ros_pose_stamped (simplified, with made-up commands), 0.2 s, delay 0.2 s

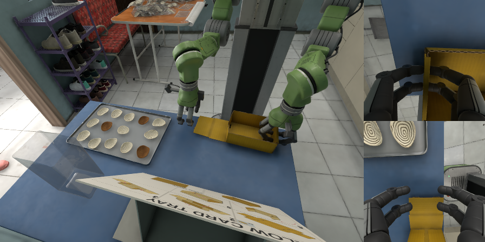R 419 -251 44, 0 0 -100, -100 6 0, 50, tips 18 -33 133, 18 32 131, -18 32 130, -18 -32 130. L 439 64 19, 0 -1 -100, -7 -100 1, 2, tips 18 11 127, 18 -8 127, -18 -8 128, -18 10 128. Base. Camera 901 -127 555, -65 -21 -73, -26 96 -5
right_pose: {position: {x: 0.4194, y: -0.2513, z: 0.0437}, orientation: {x: -0.684, y: 0.730, z: 0.002, w: 0.002}}
right_gripper: {position: 0.0497}
right_thumb: {thumb_x: 0.0185, thumb_y: -0.0334, thumb_z: 0.1328}
right_index: {index_x: 0.0184, index_y: 0.0323, index_z: 0.1307}
right_middle: {middle_x: -0.0184, middle_y: 0.0321, middle_z: 0.1304}
right_ring: {ring_x: -0.0184, ring_y: -0.0319, ring_z: 0.1305}
left_pose: {position: {x: 0.4389, y: 0.0643, z: 0.0185}, orientation: {x: 0.999, y: -0.033, z: -0.001, w: 0.007}}
left_gripper: {position: 0.0023}
left_thumb: {thumb_x: 0.0182, thumb_y: 0.0105, thumb_z: 0.1274}
left_index: {index_x: 0.0184, index_y: -0.0077, index_z: 0.1271}
left_middle: {middle_x: -0.0184, middle_y: -0.0081, middle_z: 0.1276}
left_ring: {ring_x: -0.0184, ring_y: 0.0103, ring_z: 0.1284}
base: {forward: 0.0000, left: 0.0000, turn_left: 0.000}

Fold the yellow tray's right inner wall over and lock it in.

right_pose: {position: {x: 0.4192, y: -0.2558, z: 0.0126}, orientation: {x: -0.684, y: 0.730, z: -0.002, w: 0.001}}
right_gripper: {position: 0.0481}
right_thumb: {thumb_x: 0.0185, thumb_y: -0.0320, thumb_z: 0.1301}
right_index: {index_x: 0.0184, index_y: 0.0323, index_z: 0.1303}
right_middle: {middle_x: -0.0184, middle_y: 0.0323, middle_z: 0.1302}
right_ring: {ring_x: -0.0184, ring_y: -0.0322, ring_z: 0.1302}
left_pose: {position: {x: 0.4391, y: 0.0664, z: 0.0193}, orientation: {x: 0.998, y: -0.033, z: -0.002, w: 0.050}}
left_gripper: {position: 0.0000}
left_thumb: {thumb_x: 0.0183, thumb_y: 0.0036, thumb_z: 0.1230}
left_index: {index_x: 0.0184, index_y: 0.0050, index_z: 0.1191}
left_middle: {middle_x: -0.0184, middle_y: 0.0058, middle_z: 0.1188}
left_ring: {ring_x: -0.0184, ring_y: -0.0054, ring_z: 0.1192}
